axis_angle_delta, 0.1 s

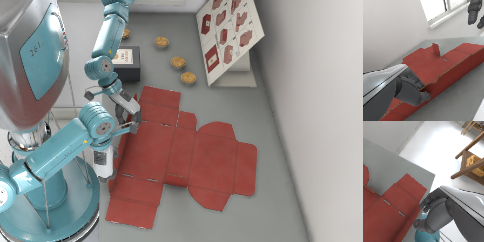R 361 -160 922, 7 55 -83, 3 -83 -55, 30, tips 15 25 124, 21 69 126, 4 69 125. L 343 35 830, 2 -27 -96, -100 1 -3, 0, tips 14 -40 124, 17 -52 125, 3 -52 124. Base. Camera 567 -756 1956, -4 61 -79, 97 20 11

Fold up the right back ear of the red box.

right position: -3.6 -0.1 -3.0; rotation: 0.32 0.93 0.19 3.0; thumb: 0.0 0.1 0.0; index: 0.0 0.0 0.0
left position: -0.1 0.2 -0.9; rotation: 0.51 0.83 0.23 0.8; thumb: 0.3 -2.5 -1.1; index: 0.3 1.7 -0.7; middle: 0.1 0.7 -0.3
base: 0.0 0.0 0.0
